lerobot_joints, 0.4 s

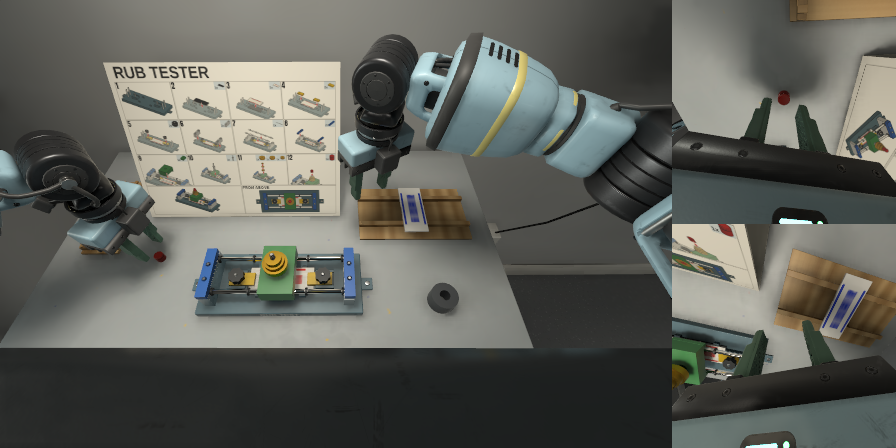R joints 105 19 -83 88 82 -94 39, 520 -62 122, 0 0 -100, 48 -88 0, 47. L joints 119 67 -113 113 -95 72 -59, 432 357 51, 0 0 -100, 97 -26 0, 32. Torso joints 437. Base. Head 0 56. Camera 168 0 517, 56 0 -83, 0 -100 0
{"right_j1.pos": 105.2, "right_j2.pos": 19.4, "right_j3.pos": -82.8, "right_j4.pos": 88.0, "right_j5.pos": 82.1, "right_j6.pos": -94.2, "right_j7.pos": 39.2, "right_grip.pos": 42, "left_j1.pos": 118.5, "left_j2.pos": 67.1, "left_j3.pos": -113.3, "left_j4.pos": 112.9, "left_j5.pos": -95.1, "left_j6.pos": 72.4, "left_j7.pos": -58.6, "left_grip.pos": 29, "t1.pos": 437.4, "forward.pos": 0.0, "left.pos": 0.0, "turn_left.pos": 0.0, "pan.pos": 0.1, "tilt.pos": 55.9}

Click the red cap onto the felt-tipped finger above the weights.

{"right_j1.pos": 105.2, "right_j2.pos": 19.4, "right_j3.pos": -82.8, "right_j4.pos": 88.0, "right_j5.pos": 82.1, "right_j6.pos": -94.2, "right_j7.pos": 39.2, "right_grip.pos": 42, "left_j1.pos": 115.9, "left_j2.pos": 66.1, "left_j3.pos": -114.0, "left_j4.pos": 111.8, "left_j5.pos": -97.3, "left_j6.pos": 70.1, "left_j7.pos": -57.6, "left_grip.pos": 29, "t1.pos": 437.4, "forward.pos": -0.1, "left.pos": 0.1, "turn_left.pos": 0.0, "pan.pos": 0.0, "tilt.pos": 55.9}
